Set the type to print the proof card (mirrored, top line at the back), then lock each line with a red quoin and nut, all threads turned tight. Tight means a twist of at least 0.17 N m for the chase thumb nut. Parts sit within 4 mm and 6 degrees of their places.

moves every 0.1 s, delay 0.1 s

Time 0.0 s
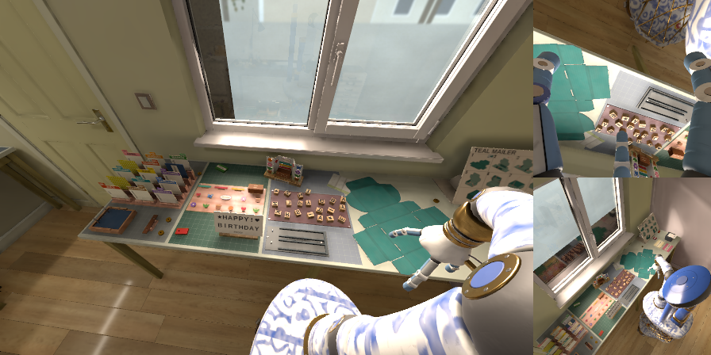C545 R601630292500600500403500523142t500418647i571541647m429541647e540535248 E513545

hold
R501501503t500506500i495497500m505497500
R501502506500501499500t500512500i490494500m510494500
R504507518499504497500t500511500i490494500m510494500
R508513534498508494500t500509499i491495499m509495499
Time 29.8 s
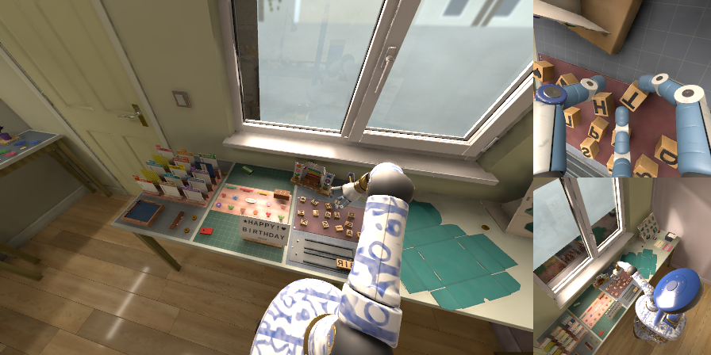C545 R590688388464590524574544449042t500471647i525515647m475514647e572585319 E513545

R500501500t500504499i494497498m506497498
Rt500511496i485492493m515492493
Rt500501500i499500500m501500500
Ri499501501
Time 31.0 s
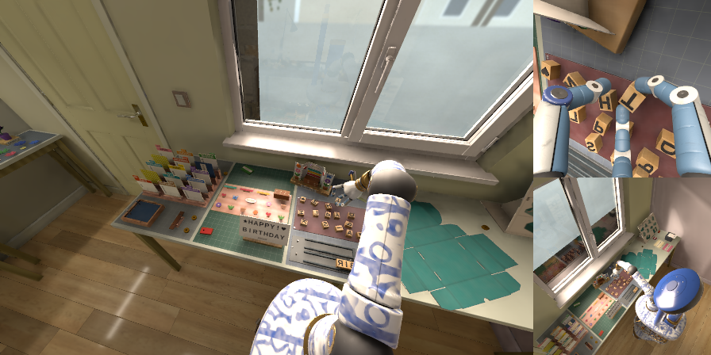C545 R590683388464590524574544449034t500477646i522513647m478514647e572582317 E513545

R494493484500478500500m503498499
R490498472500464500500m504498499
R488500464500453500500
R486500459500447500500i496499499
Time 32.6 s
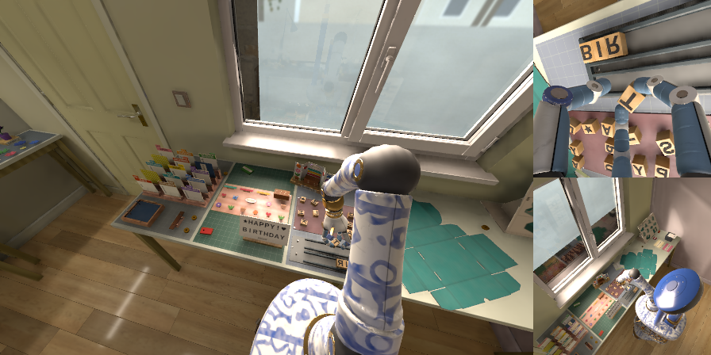C545 R571680326527590467444543571032t500477646i521512647m479512647e547555302 E513545

R489502471499460500500
R492503481499473500500m506499498
R496503491499486500500i495499498
R499502496500495500500
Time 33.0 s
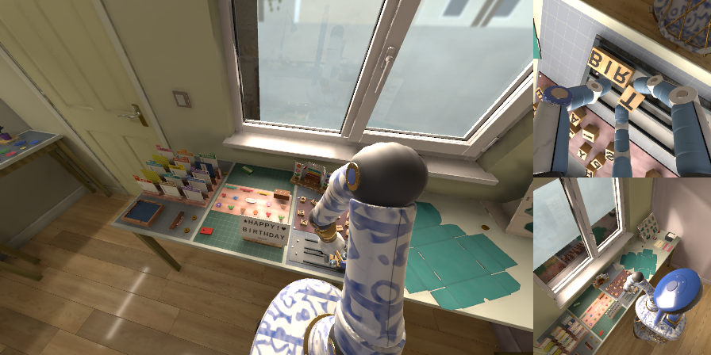C545 R566681314542590488414544526032t500477646i521512647m479512647e539548293 E513545

hold
hold
hold
R500502501i494499498
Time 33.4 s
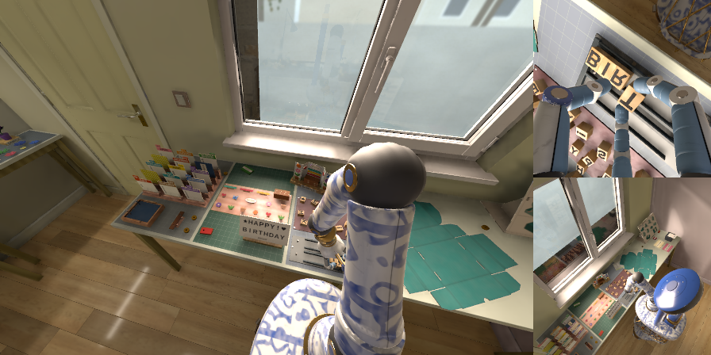C545 R566681313542590490413543522032t500477646i521512647m479512646e538547292 E513545

R500503501500501500500
R500505501m507500498
R500507500m507500498
R502509500m507499498
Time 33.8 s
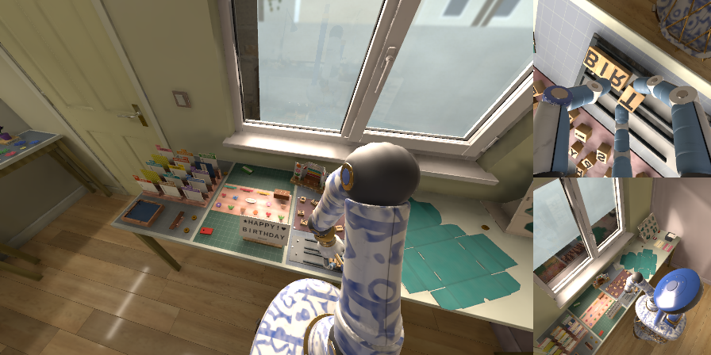C545 R566683313542590490413544522032t500477646i521512647m479512646e538549294 E513545

R504509499m507499498
R506508498m507499499
R505507498
R504505499
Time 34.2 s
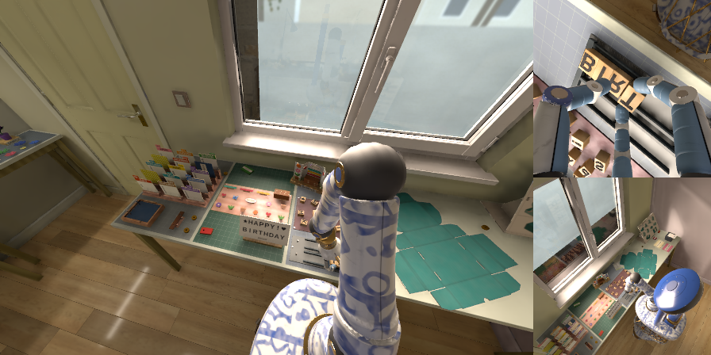C545 R568687313542590490413544522032t500477646i521512647m479512647e537551298 E513545

Rt500497500i496501498m504500498
R501501500t500494500i499503499m501502498
Ri500503499m500502498
Ri500502499m499502498
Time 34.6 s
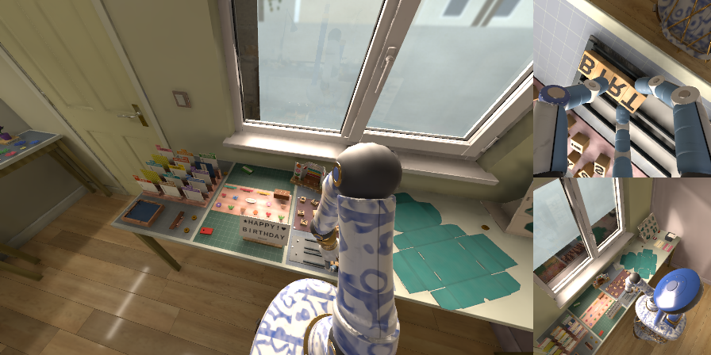C545 R569688313542590490413544522037t500473646i522514646m479514646e537552299 E513545

Ri501502499m499501499
Ri501501500m499501500
Ri502501500m499500500
Ri502500501m498500501
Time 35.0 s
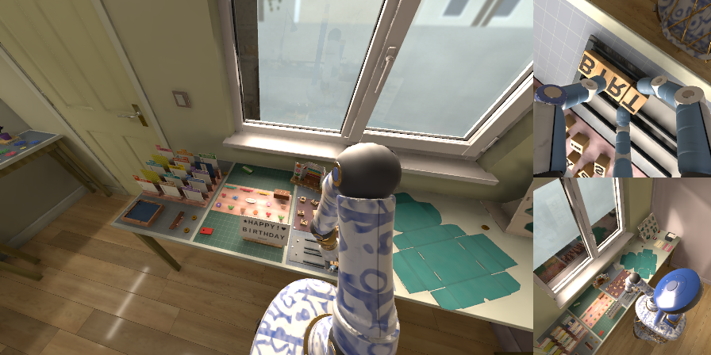C545 R569688313542590490413544522041t500471646i524515646m476515646e537552299 E513545

Ri503500501m497500501
Rm498500501
R500499500i503500501
R500495500
R500491500i501500501
R500487501500501500500
R499485505500504500500i499500500
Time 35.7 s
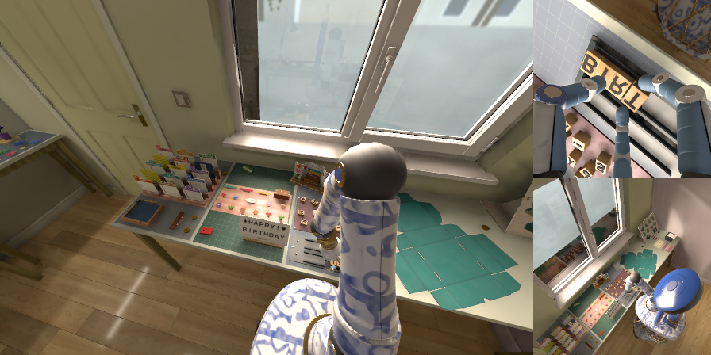C545 R569686313542590490413543522044t500471646i527515647m475515646e538551297 E513545

R493488517500513500500
R487494530500523500500
R480498545500533500500
R475500554500540500500
